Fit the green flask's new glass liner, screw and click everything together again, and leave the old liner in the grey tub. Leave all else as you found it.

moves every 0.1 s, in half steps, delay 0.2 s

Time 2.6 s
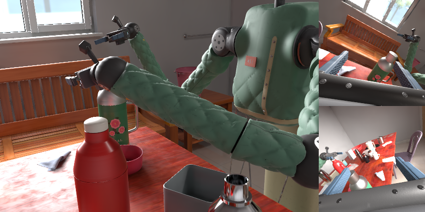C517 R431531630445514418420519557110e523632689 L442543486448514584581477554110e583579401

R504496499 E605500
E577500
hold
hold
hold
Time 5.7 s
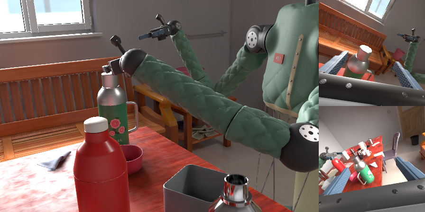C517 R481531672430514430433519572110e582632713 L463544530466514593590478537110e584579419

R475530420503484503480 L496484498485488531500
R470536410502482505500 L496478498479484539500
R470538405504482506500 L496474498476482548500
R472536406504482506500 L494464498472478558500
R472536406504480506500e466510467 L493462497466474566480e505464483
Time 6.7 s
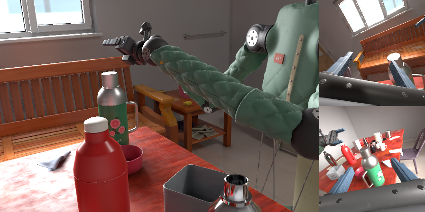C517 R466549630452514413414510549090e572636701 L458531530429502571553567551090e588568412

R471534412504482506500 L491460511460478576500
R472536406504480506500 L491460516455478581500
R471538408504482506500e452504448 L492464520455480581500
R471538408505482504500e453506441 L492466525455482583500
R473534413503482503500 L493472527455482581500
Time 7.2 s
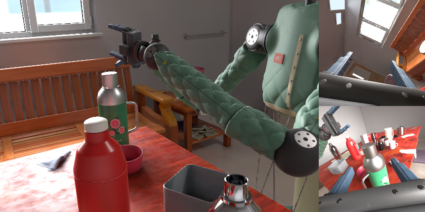C517 R457560607467515407406504534090e563637692 L455521534425474561484596521090e583584422

R476530423503484503500 L494474530453484582500
R483524441503488503500 L496480535453486582500
R491512464501494503500 L498482536453488582500
R498504484 L501490539454490580500e460494544
L501494539454492580500
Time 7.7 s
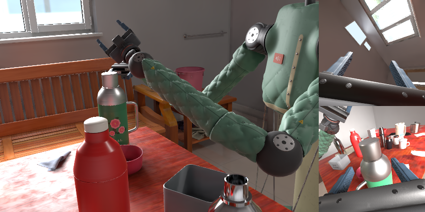C517 R450569587480517404402500521090e552637680 L452515543446451568421557479090e576589433

L500500541452494580500
L500504541452496580500
L501510539450498579500
L503516540448500578500
L503520540446500577500
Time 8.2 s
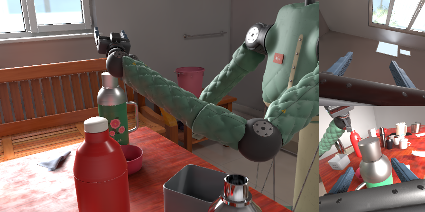C517 R449570586480517404402500521090e552638678 L452516554478457587409475465090e566583442

L503526540444502577500
L503532536439504574500
L504536532436504571500
L503540529434504570500
L500544526432504569500
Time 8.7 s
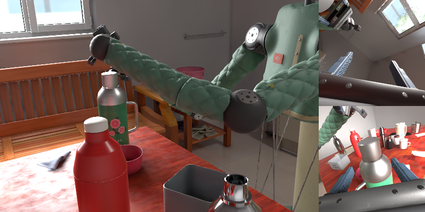C517 R449570586480517404402500521090e552638678 L451524564498499600452412498090e556564446

L498546521430504564500
L499548513428504559500
L497550507424502557500
L497550503424498553500
L494546498425494549500
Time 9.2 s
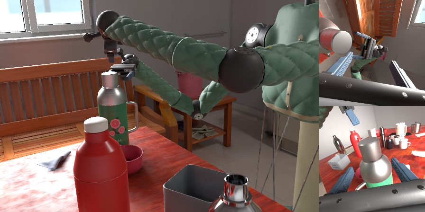C517 R450569586480517404402500521090e552638678 L450538570485556582508418557090e553536445

L494540493430492543500
L495534491441490534500
L496528490449490529500
R503496497502498501500 L499522491458492522500
L501516492467492517500
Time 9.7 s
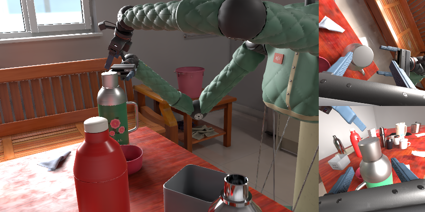C517 R450569586480517404402500521090e552638678 L448550569454581535526474593090e554504451

R503496499500500500500 L500510494476494512500
L502504496485496509500
L503498497494498504500
hold
hold
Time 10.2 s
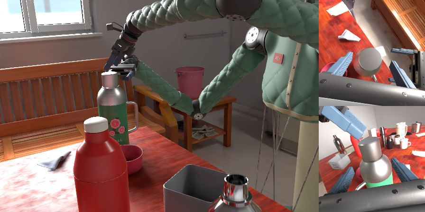C517 R450570586480517403402500520090e552637678 L447554568442580514523500597090e554492459

hold
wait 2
R504494500 L506496500
R507492499
hold
L504496500
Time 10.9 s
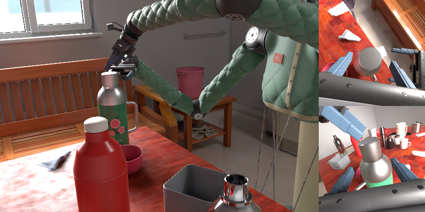C517 R450569586480517403402500520090e552637678 L448554568442581513523500597090e554491459

hold
hold
R498500484 L496514498
R494502467 L490534498500502500500
R490506446 L486552498
R486510434e478506450 L485556500
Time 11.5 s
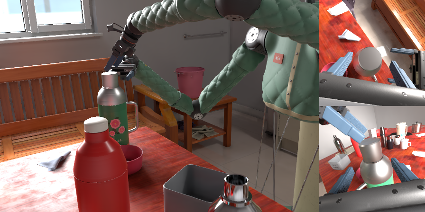C517 R450569584480517403402500520090e551637678 L447556568443581513523500597090e554492459

R489510428 L493550501
R490508435 L498530499
R496510453 L504514500
R499512471
R501516487
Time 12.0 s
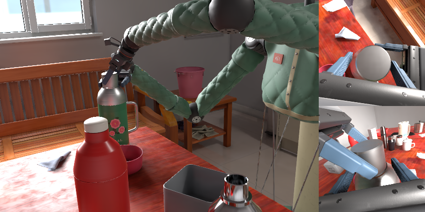C517 R446573567480517403402500520090e546638668 L444568568443581514524500597090e551500461

R502518494 L502496501
R503516497
L501498498500500500460
L501498498500500500460
L501498498500500500460e494506510
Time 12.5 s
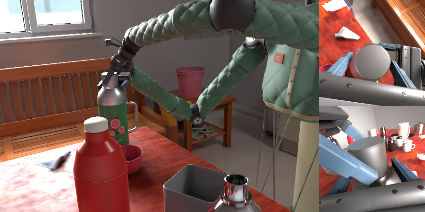C517 R445575565479515403402499521091e547640665 L444568568443581514524500597090e550500461

L501496498500500500460
L503496499500500500490
L503496499500500500490
L503492499500500500490
L503482499
L503472499
L503460499
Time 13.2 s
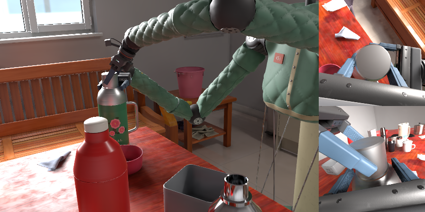C517 R445575565479515403402499521092e547640665 L444569568443581514524500597065e550500461

L503456499
L503452499
L503452499
L503460499
L503474499
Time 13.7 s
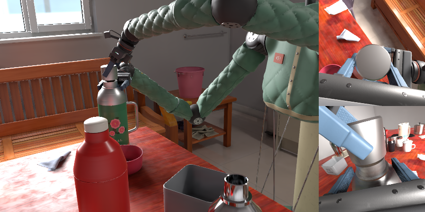C517 R445575565479515403402499521092e547640665 L444560568443581514524500597065e552496461

L503486497
hold
hold
hold
hold
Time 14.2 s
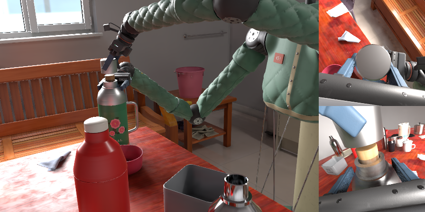C517 R445575565479515403402499521092e547640665 L444554568443581514524500597065e553493461

hold
L501498498
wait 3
L521496491e506498492
L543498481
L567500469500498500500
L583506463
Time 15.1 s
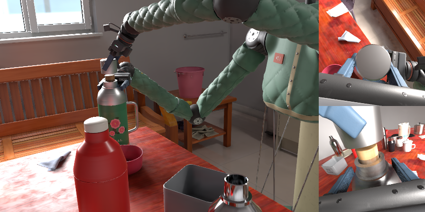C517 R445575565480515403402499521092e547640665 L445554568443581514524500597065e553493460

L591518458500498500500
L596530457500498500500e536502439
L590544460500498500500e530510448
L584554464e524522452
L577568465501498498500e518534456
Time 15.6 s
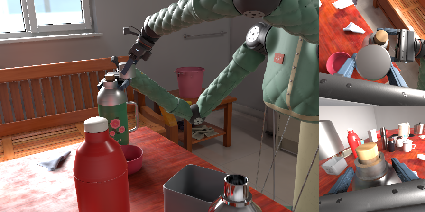C517 R445575565480515403402499521092e547640665 L467558558442580513522500598065e563490445

L569576468e511540463
L559586473500498500500e503550471
L550592478e497560477
L542596483500498500500e492566484
L535600484e489566489
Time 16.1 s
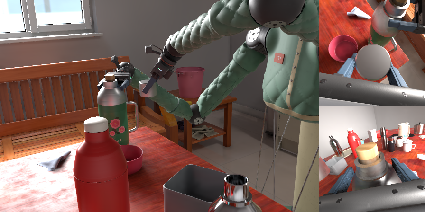C517 R445575565479515403402499521092e547640665 L486577549442580512520500598065e569497433

L527602487500498500500e485576494
L522606490e484582498
L516604494500498500500e484580502
L513606495e486586503
L509602495500498500500e487584505
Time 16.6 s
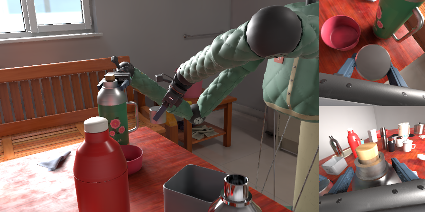C517 R445575565479515403402499521092e548640665 L494605546442580511519500598065e566514430

L506596496500498500500e488578508
Re500498496 L504578500e489562511
Re502494496 L503562499e492550510
L503540499e496534505
L503528499e495524507
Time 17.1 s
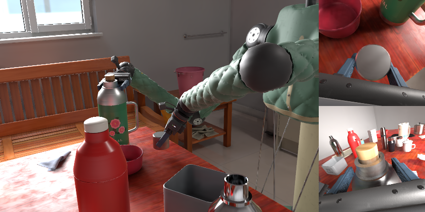C517 R445575565480515403402499521092e547641665 L495631545442581510517500599065e563534431

Re496498498 L501510498
hold
hold
hold
L503498499500500500525
